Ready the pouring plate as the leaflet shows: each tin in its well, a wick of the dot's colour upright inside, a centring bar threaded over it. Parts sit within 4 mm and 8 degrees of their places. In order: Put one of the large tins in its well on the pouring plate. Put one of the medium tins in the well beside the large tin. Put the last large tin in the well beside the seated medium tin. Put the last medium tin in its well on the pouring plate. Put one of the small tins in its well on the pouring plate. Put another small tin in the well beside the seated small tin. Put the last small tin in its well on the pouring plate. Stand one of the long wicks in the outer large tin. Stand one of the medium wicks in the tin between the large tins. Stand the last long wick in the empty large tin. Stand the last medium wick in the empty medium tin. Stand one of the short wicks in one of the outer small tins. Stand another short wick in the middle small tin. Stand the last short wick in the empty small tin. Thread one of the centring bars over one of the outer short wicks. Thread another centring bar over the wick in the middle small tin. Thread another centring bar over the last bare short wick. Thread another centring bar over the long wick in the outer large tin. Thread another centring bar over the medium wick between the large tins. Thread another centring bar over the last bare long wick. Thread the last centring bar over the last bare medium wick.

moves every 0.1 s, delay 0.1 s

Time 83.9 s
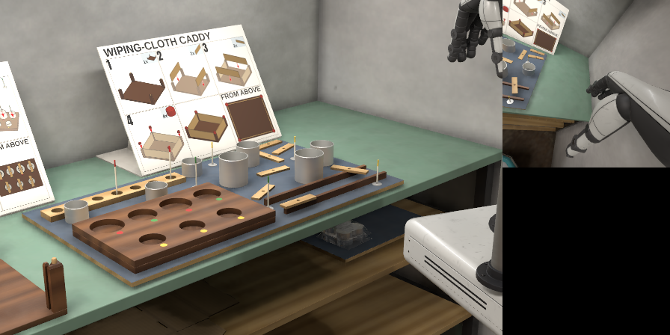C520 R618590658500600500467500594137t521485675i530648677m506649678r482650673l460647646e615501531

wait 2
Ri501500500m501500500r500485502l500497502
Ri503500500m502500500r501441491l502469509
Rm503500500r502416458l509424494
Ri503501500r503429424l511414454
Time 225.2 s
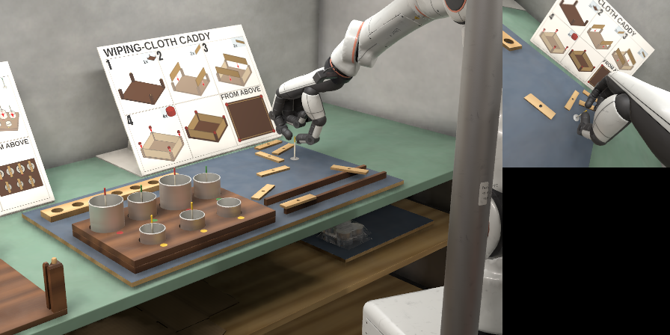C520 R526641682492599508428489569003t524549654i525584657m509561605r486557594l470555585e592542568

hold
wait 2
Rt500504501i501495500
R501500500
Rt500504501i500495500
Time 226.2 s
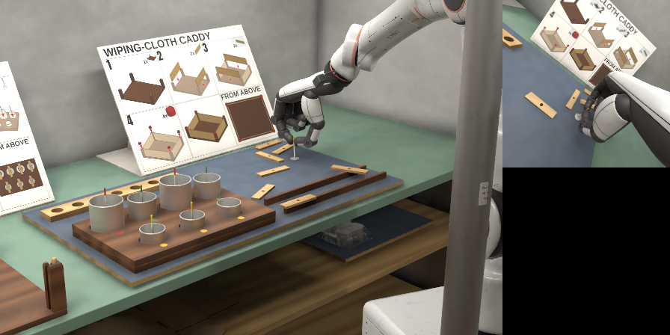C520 R525643682492599508428489569000t525555655i526577658m509561605r486557594l470555585e592543568

R500485498t500502498i500497498m500500499r500500499l500500499
R497479490t501504497i501495496m500500495r500500496l501500496
R494477480t501506497i501494496
R489480466i501495497m500500495r500500496l501501496
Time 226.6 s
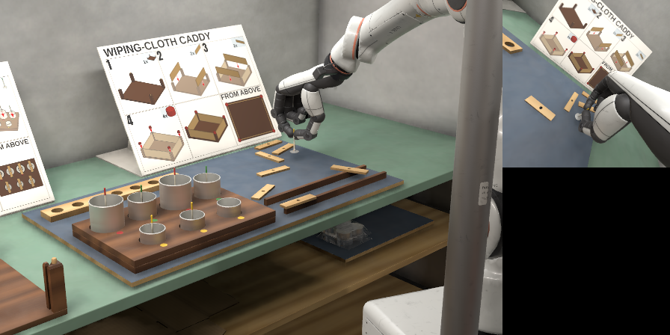C520 R525637680492599508428488569000t524556654i526576657m509561603r486557592l470555583e592542565

R484486456500501499500i501495498m500500495r500500496l501501496
R482491450r500500496
R482493449500501500500m500500496r500501496l500501497
R483494450499501500500m500500496r500501496l500501497
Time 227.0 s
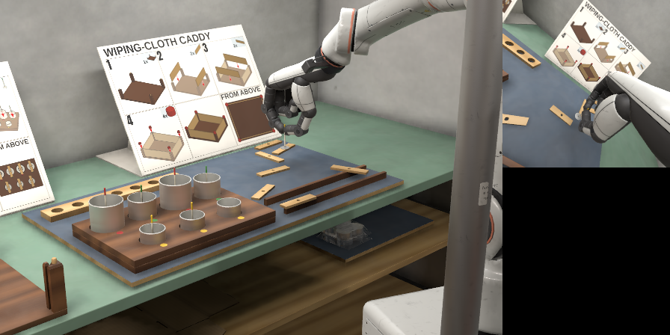C520 R518631663492599509429488570000t525556654i527575656m509562597r486557587l471556578e596539551

R483494451499501500500
R482495450499501500500m500500496r499501496l500501497
R482495451499501500500
R482495450m500501497r499502498l500501498
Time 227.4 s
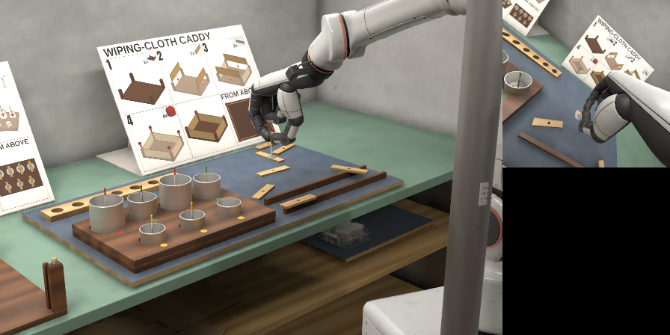C520 R510629641492599510431487571000t525556654i527575656m510562592r486558583l470558575e604538538

R482495450498501500500
R482495450m500502498r500502499l500501499
R482495451499501500500
R482496450499501500500r500502499
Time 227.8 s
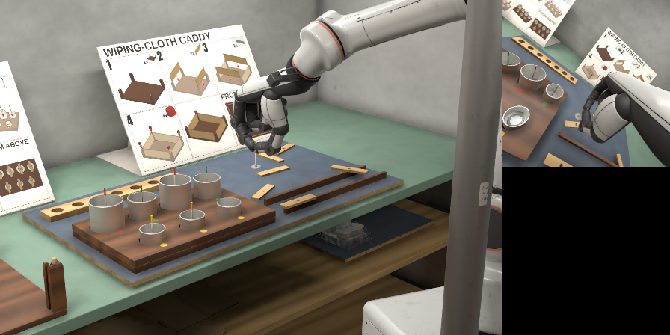C520 R502626620492599510432488573000t525556654i527575656m510563589r486559580l469559573e613539533

R482497450499502500500
R483501453
R485505459
R489509470
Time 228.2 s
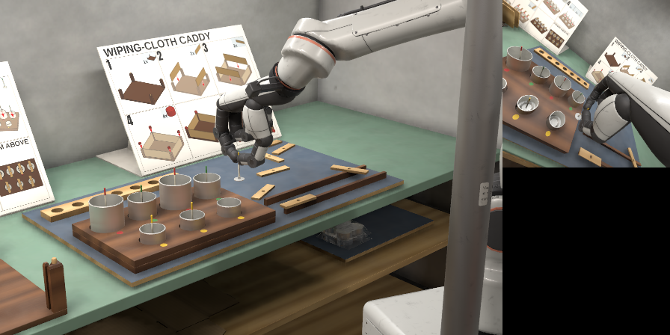C520 R494625599492599511435487574000t525556654i527575656m510564589r486561580l469559572e618540535

R494511483
R498509493
R500506498498500500500
hold
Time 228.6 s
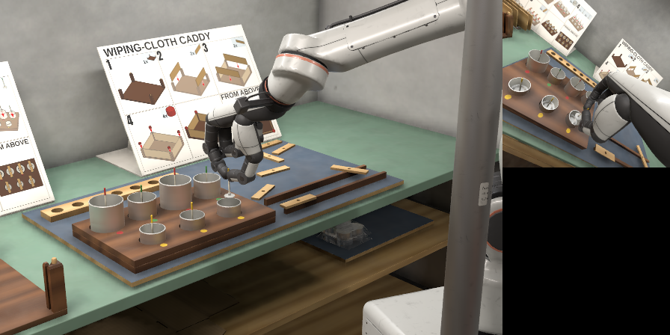C520 R491629590492599510434487574000t525556654i527575656m510564589r486561580l469559572e617539537

hold
hold
hold
hold
